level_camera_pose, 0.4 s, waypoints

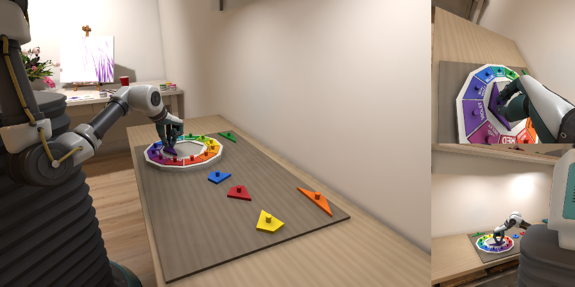R -179 348 823, 1 100 3, 38 -3 93, 6, tips 15 35 124, 24 55 126, 7 56 126, -10 40 64, -21 39 58. Base. Camera 407, -1 39 92, 100 3 0
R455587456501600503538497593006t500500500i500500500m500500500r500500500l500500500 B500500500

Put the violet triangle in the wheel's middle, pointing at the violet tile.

R456588456501600503538497593000t500502500i500499500m500499500
